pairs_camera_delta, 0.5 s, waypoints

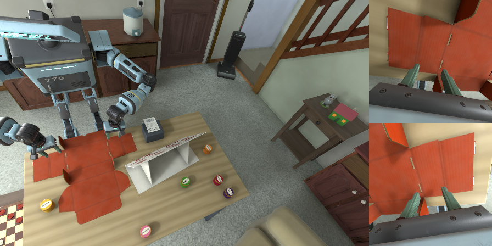R -716 163 1026, -3 56 83, -90 35 -27, 55. L -432 81 1151, -31 63 71, -85 15 -51, 55. Base. Camera 1075, 17 -61 -78

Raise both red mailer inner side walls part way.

R: position x=-69 y=+55 z=-37 rotation rx=-2.8 ry=-4.8 rz=+3.2 | L: position x=+90 y=+11 z=+32 rotation rx=+2.4 ry=+5.0 rz=-3.3 | base forward=+0 left=+0 turn_left=+0.0
